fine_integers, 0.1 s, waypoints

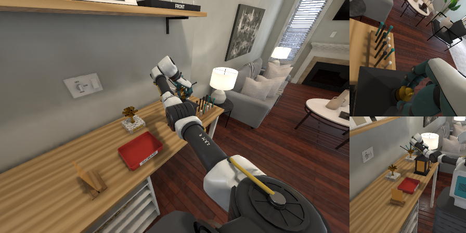R 563 -508 258, 0 0 -100, -38 -92 0, 25, tips 15 26 124, 24 66 126, 6 66 125, -10 40 66, -21 39 59. Base. Head -37 38. Camera 66 -57 625, 62 -47 -62, -61 -80 0
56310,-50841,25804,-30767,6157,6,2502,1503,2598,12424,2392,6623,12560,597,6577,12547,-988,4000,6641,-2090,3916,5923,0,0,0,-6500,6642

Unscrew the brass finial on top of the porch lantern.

56321,-50827,25842,-30766,6154,8,716,1803,5298,11524,2192,5323,12160,597,5277,12047,-989,4009,6331,-2090,3916,5724,20,47,0,-6463,6642
